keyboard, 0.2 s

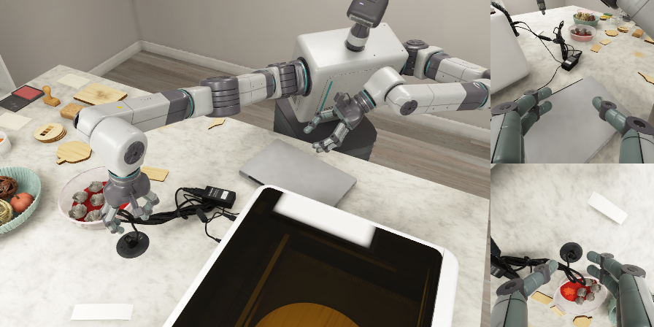R -257 672 533, -13 99 5, -84 -9 -53, 42, tips 0 -30 145, 12 29 147, -12 30 147. L 190 674 823, -78 59 -20, -25 0 97, 60, tips 0 39 145, 12 -38 146, -12 -38 147. Camera 1748, 0 68 73, 100 0 0

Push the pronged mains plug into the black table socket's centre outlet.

esc
